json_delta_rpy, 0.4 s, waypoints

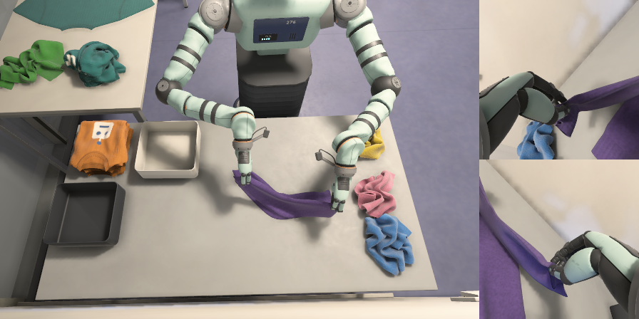R 626 -143 873, 24 -2 -97, 97 -6 24, 0, tips 13 36 102, 17 49 104, 4 48 104. L 725 134 872, 24 -3 -97, -97 10 -24, 0, tips 14 -35 102, 18 -49 105, 3 -48 104. Base. Camera 983 -150 1797, -42 -1 -91, 3 100 -3

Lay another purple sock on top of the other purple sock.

{"right": {"position": {"x": -19.2, "y": -6.4, "z": -45.3}, "rotation": {"roll": -0.8, "pitch": -12.0, "yaw": 1.7}, "thumb": {"thumb_x": 1.0, "thumb_y": 7.2, "thumb_z": -3.2}, "index": {"index_x": -0.5, "index_y": -7.5, "index_z": -2.9}, "middle": {"middle_x": 0.0, "middle_y": -1.6, "middle_z": -0.7}}, "left": {"position": {"x": -21.3, "y": -5.1, "z": -45.7}, "rotation": {"roll": -1.5, "pitch": -16.1, "yaw": 0.3}, "thumb": {"thumb_x": -0.3, "thumb_y": -9.2, "thumb_z": -3.7}, "index": {"index_x": -0.8, "index_y": 8.6, "index_z": -3.7}, "middle": {"middle_x": 0.2, "middle_y": 2.6, "middle_z": -1.1}}, "base": {"forward": -0.1, "left": 0.0, "turn_left": 0.0}}
